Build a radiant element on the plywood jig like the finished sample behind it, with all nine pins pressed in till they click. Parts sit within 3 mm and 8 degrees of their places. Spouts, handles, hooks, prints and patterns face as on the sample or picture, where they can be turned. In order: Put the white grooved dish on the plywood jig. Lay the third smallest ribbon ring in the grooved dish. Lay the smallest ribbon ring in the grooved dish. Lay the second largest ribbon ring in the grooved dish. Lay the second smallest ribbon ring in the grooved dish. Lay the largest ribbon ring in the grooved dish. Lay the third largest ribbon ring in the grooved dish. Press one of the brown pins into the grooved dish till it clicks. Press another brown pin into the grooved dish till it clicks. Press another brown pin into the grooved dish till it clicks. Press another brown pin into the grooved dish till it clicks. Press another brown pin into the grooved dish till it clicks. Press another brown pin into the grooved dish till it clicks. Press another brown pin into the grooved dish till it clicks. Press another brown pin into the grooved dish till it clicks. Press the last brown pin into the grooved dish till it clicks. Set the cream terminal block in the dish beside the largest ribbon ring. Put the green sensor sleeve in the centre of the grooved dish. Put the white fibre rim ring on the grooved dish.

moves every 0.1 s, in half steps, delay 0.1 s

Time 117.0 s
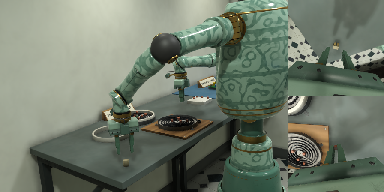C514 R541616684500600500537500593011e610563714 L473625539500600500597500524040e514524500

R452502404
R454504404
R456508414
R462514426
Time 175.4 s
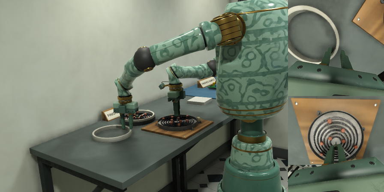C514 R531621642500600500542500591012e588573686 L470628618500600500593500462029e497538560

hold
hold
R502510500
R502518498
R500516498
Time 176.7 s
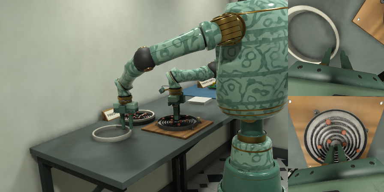C514 R531627642500600500542500591012e590575685 L470628618500600500593500462029e497538560

R500508498
R500504500
hold
hold
R502504502500500500510
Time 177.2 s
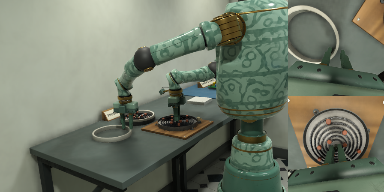C514 R531628642500600500542500591012e590575684 L470628618500600500593500462029e497538560

R502504502500500500504
hold
R500500500 L500498500
hold
hold
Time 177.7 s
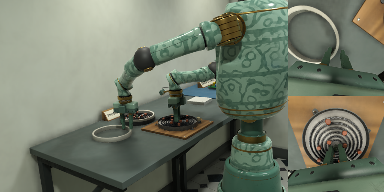C514 R531629642500600500542500591016e590575684 L470628618500600500593500462029e497538560

hold
L504516500
L508532502
L508534502
L504526502
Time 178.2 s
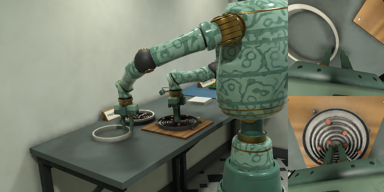C514 R531629642500600500542500591016e590575684 L471632618500600500593500462029e498541561

L502514500
hold
hold
L500498500500500500479
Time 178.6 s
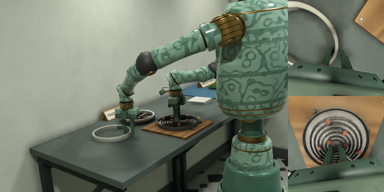C514 R531629642500600500542500591016e590575684 L471635618500600500593500462029e499543563

hold
hold
hold
hold
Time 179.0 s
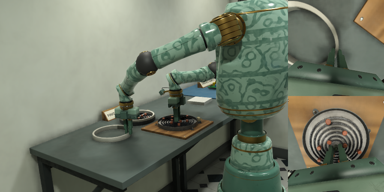C514 R531629642500600500542500591016e590575684 L471635618500600500593500462009e499543563

L500498500500500500497
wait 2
R500476500 L502474500e492478490
R504454502 L506448500e486460480
R528448520500502500500 L528430500500508500500e482450468
R554454540500504498540 L556428502500518500500e484450464
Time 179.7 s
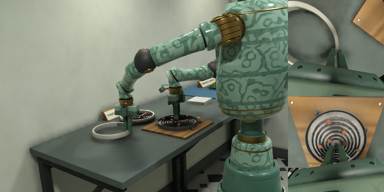C514 R531624642500600500542500591016e589574686 L471630618500600500593500462009e497539561

R574468556500504498540 L584446504500528500500e490462468
R580482562500504500540 L604468506500534500500e494474482
R584492562500504498540 L612488504498536498500e498490494
R586496564500504498500 L614498504498536498500e500500504
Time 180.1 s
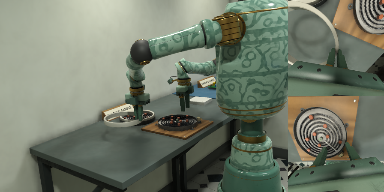C514 R545617653499600500545500589059e600572699 L488618619500600500584501446009e495530555

R584498564500504498500 L614500506500536498500
R586500564500504498500 L614500506500538500500
R586498564500504498500e600478544 L614500506500538500500
R584498564500504500500 L612500504498536498500
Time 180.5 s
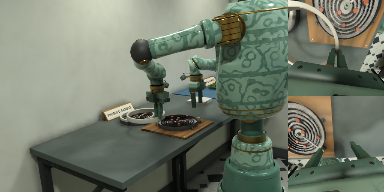C514 R563616666500600500547500588090e619569712 L512618620500600500566500425009e495531557

R582500562502504500500 L608504504498534498500
R578500558502504498500 L598508504500530500500
R560498546 L574516502500524500500
R542498532 L548520502500516498500
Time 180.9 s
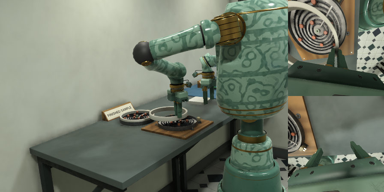C514 R580616679500600500550500587090e641561720 L534619620500600499546499411009e497534566

R522498516500502500500 L522514500
L506504500
R500500500
hold
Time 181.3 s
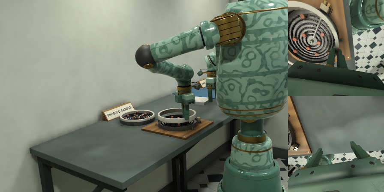C514 R586616683500600500551500586090e648556722 L541622621501600499539499408009e499537570

L500502500
L500512500
L502524498
L502526498500500502500
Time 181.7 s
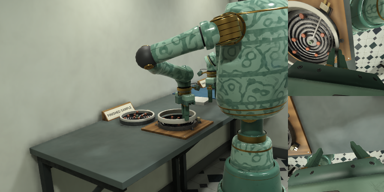C514 R586616683500600500551500586090e647556722 L541624621501600499539499408009e499538570

L500520500
L500518500
L500516500
L500510500
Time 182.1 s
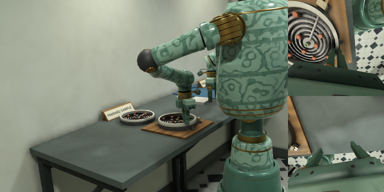C514 R586616683500600500551500586090e647557722 L541629621500600499539499408009e500541570

hold
hold
L500500500500500500505
hold
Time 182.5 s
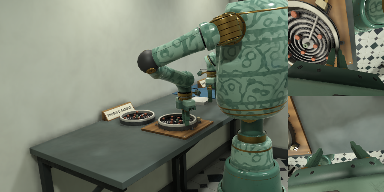C514 R586616683500600500551500586090e647557722 L541629621500600499539499408009e500542570

hold
hold
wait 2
L500480498
L502458498
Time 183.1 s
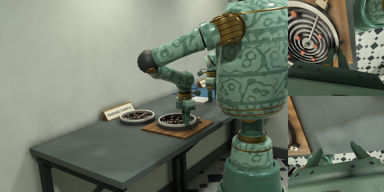C514 R586616683500600500551500586090e647557722 L541629621500600499539499408014e500542570

L504434492
L508418484500500500540
L512414476500500500540
L514420472500500500540
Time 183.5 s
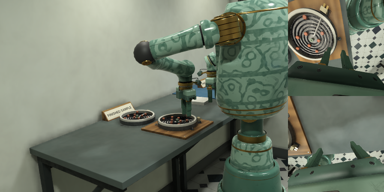C514 R586616683500600500551500586090e647557722 L542614618500600500539500408047e497533569

L510436476500500500536
L508456482
L504478490
hold
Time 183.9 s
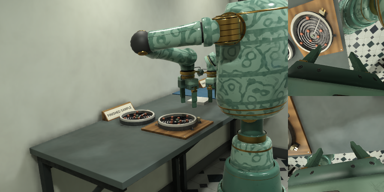C514 R586616683500600500551500586090e647557722 L544602614500600500539501408090e495523566

hold
hold
hold
hold
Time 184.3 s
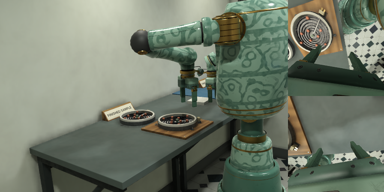C514 R586616683500600500551500586090e647557722 L544602614500600500539500408090e495523566

hold
hold
hold
hold
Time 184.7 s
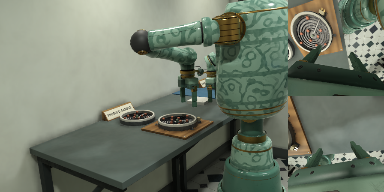C514 R586616683500600500551500586090e647557722 L544602614500600500539500408090e495523566

done
